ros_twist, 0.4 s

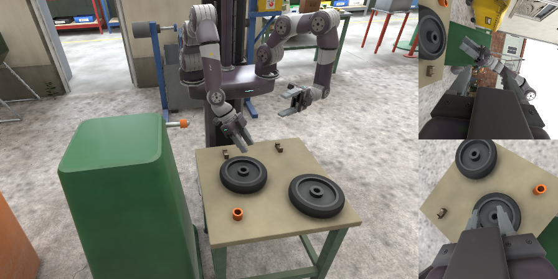R 495 -28 170, 35 47 -81, 74 -67 -7, 39. L 400 141 277, 43 -91 0, 1 0 100, 72. Base. Camera 1250 -263 769, -80 10 -59, 14 99 -3

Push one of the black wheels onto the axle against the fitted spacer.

right_twist: {linear: {x: 0.005, y: -0.006, z: -0.129}, angular: {x: -0.13, y: -0.06, z: 0.06}}
right_gripper: {position: 0.071}
left_twist: {linear: {x: 0.001, y: 0.001, z: -0.001}, angular: {x: 0.00, y: 0.00, z: 0.00}}
left_gripper: {position: 0.072}
cmd_vel: {linear: {x: 0.000, y: 0.000}, angular: {z: 0.000}}
